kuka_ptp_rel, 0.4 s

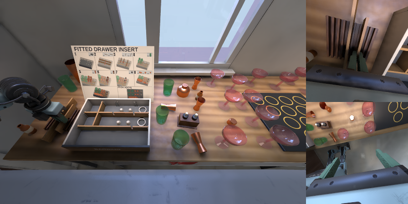R joints 56 121 4 121 133 -102 29, 279 -414 374, 0 0 -100, 0 -100 0, 110. L joints 117 78 -102 110 -95 78 28, 431 439 46, 0 1 -100, -7 -100 -1, 5. Torso joints 397. Base. Head 0 52. Camera 193 0 494, 62 0 -79, 0 -100 0

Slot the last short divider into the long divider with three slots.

R: PTP_REL {A1 0.14, A2 -0.05, A3 -0.09, A4 0.02, A5 -0.03, A6 -0.05, A7 -0.01}
L: PTP_REL {A1 1.77, A2 0.55, A3 1.95, A4 0.87, A5 1.48, A6 3.37, A7 0.03}
L: GRIP(0.0)
